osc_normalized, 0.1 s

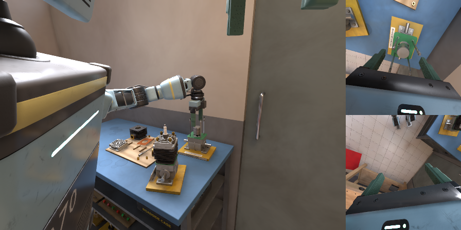R 358 -75 534, 0 0 -100, 0 100 0, 110. L 473 576 184, 0 0 -100, 60 80 0, 91. Base. Camera 236 -255 489, 12 95 -30, 99 -14 -4

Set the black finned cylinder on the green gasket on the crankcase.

[0.000, 0.000, 0.000, 0.000, 0.000, 0.000, -1.00, -0.063, 0.051, 0.128, 0.000, -0.005, -0.014, -0.75, 0.000, 0.000, 0.000]
